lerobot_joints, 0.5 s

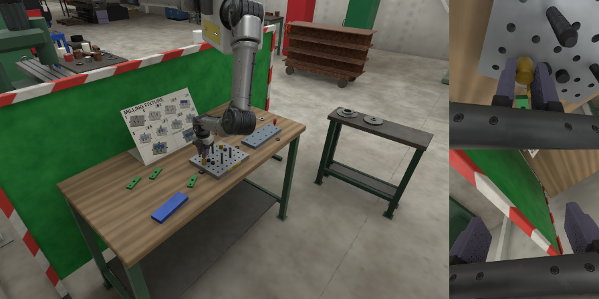R joints 92 34 -70 100 95 -111 67, 513 -150 1552, 0 0 -100, 0 100 0, 94. L joints 15 30 -87 98 17 -70 122, 188 105 946, 1 1 -100, -65 76 0, 22. Torso joints 728. Base. Camera 507 1189 1739, -31 -76 -57, -93 38 -1
{"right_j1.pos": 91.9, "right_j2.pos": 33.7, "right_j3.pos": -69.8, "right_j4.pos": 99.8, "right_j5.pos": 95.4, "right_j6.pos": -110.6, "right_j7.pos": 67.4, "right_grip.pos": 100, "left_j1.pos": 15.4, "left_j2.pos": 30.0, "left_j3.pos": -87.3, "left_j4.pos": 98.3, "left_j5.pos": 17.3, "left_j6.pos": -70.1, "left_j7.pos": 122.3, "left_grip.pos": 23, "t1.pos": 727.7, "forward.pos": 0.0, "left.pos": 0.0, "turn_left.pos": 0.0}

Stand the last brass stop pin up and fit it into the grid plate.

{"right_j1.pos": 91.9, "right_j2.pos": 33.7, "right_j3.pos": -69.8, "right_j4.pos": 99.8, "right_j5.pos": 95.4, "right_j6.pos": -110.6, "right_j7.pos": 67.4, "right_grip.pos": 100, "left_j1.pos": 15.0, "left_j2.pos": 29.3, "left_j3.pos": -87.2, "left_j4.pos": 96.0, "left_j5.pos": 17.1, "left_j6.pos": -68.6, "left_j7.pos": 121.8, "left_grip.pos": 40, "t1.pos": 727.7, "forward.pos": -0.1, "left.pos": 0.0, "turn_left.pos": 0.0}
